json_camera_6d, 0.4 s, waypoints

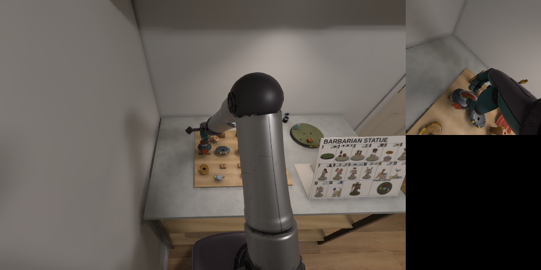R 9 20 916, -2 67 74, -20 -73 65, 20, tips 15 29 124, 24 64 125, 6 65 125, -10 40 65, -21 39 59. Base. Camera 828, 0 -66 -75
{"arm": {"position": [0.009, 0.020, 0.916], "rotation": [-0.979, 0.138, -0.149, -0.202, -0.731, 0.652], "gripper": 0.020, "thumb": [0.015, 0.029, 0.124], "index": [0.024, 0.064, 0.125], "middle": [0.006, 0.065, 0.125], "ring": [-0.010, 0.040, 0.065], "little": [-0.021, 0.039, 0.059]}, "base": [0.000, 0.000, 0.000]}

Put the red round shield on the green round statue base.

{"arm": {"position": [0.009, 0.022, 0.918], "rotation": [-0.979, 0.139, -0.148, -0.202, -0.732, 0.651], "gripper": 0.019, "thumb": [0.015, 0.032, 0.123], "index": [0.024, 0.064, 0.125], "middle": [0.006, 0.063, 0.125], "ring": [-0.010, 0.041, 0.065], "little": [-0.021, 0.039, 0.059]}, "base": [0.000, 0.000, 0.000]}
